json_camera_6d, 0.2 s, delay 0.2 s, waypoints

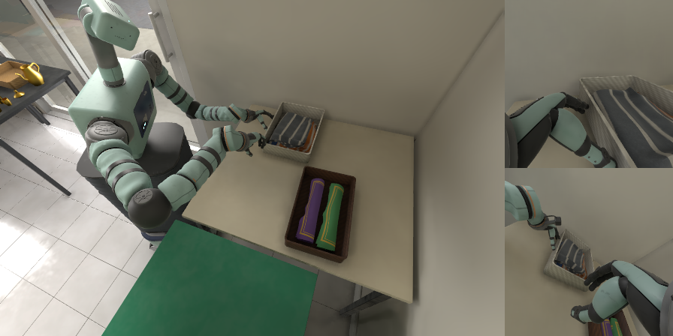R 12 -69 881, 19 50 85, 71 -66 23, 38, tips 13 14 105, 18 65 105, 3 64 105. L 90 -219 1163, 75 58 32, -35 75 -56, 81, tips 13 11 103, 18 -89 104, 3 -90 105. Base. Camera 838, -7 -61 -79
{"right": {"position": [0.012, -0.069, 0.881], "rotation": [-0.678, -0.556, 0.480, 0.710, -0.665, 0.232], "gripper": 0.038, "thumb": [0.013, 0.014, 0.105], "index": [0.018, 0.065, 0.105], "middle": [0.003, 0.064, 0.105]}, "left": {"position": [0.090, -0.219, 1.163], "rotation": [0.570, -0.304, -0.763, -0.346, 0.754, -0.559], "gripper": 0.081, "thumb": [0.013, 0.011, 0.103], "index": [0.018, -0.089, 0.104], "middle": [0.003, -0.090, 0.105]}, "base": [0.000, 0.000, 0.000]}

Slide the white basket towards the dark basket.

{"right": {"position": [0.012, -0.069, 0.881], "rotation": [-0.682, -0.551, 0.480, 0.706, -0.667, 0.237], "gripper": 0.039, "thumb": [0.013, 0.014, 0.105], "index": [0.018, 0.065, 0.105], "middle": [0.003, 0.064, 0.105]}, "left": {"position": [0.131, -0.207, 1.151], "rotation": [0.545, -0.325, -0.772, -0.344, 0.753, -0.560], "gripper": 0.081, "thumb": [0.013, 0.010, 0.103], "index": [0.018, -0.088, 0.104], "middle": [0.004, -0.090, 0.105]}, "base": [0.000, 0.000, 0.001]}
